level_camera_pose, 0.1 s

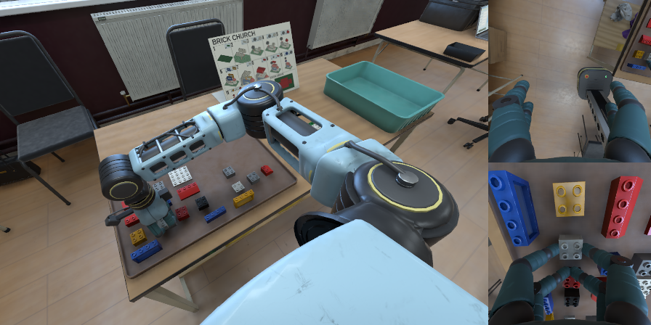R -216 527 230, 7 100 5, -53 0 84, 25, tips 19 -19 130, 19 22 131, -19 6 125, -19 -6 126. L -482 240 -65, 0 100 0, 72 0 70, 112, tips 19 66 131, 19 -66 131, -19 -66 131, -19 66 131. Head -44 50. Camera 554, 0 77 64, 100 0 0
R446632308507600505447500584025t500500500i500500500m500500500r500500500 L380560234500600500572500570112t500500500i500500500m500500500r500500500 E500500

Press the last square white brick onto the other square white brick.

R446629308507600504447500584010t500514495i500476490m500494497r500506497 L379560234
